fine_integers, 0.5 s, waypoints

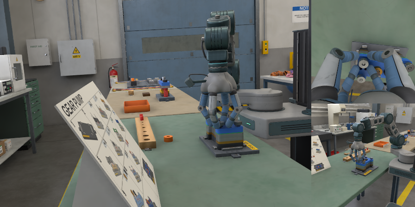R 368 333 952, -1 0 -100, -62 -78 0, 35, tips 0 -27 157, 28 0 158, 0 27 158, -27 0 158. Base. Camera 656 1271 1177, -9 -98 -16, -99 10 -6
36809,33303,95199,29659,-10310,-90,3473,0,-2680,15723,2760,0,15788,0,2693,15756,-2750,0,15759,0,0,0

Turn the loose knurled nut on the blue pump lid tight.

36852,33284,95180,29623,-10411,-94,2355,0,-2058,15726,1932,0,15695,0,2011,15759,-2054,0,15759,0,2,2
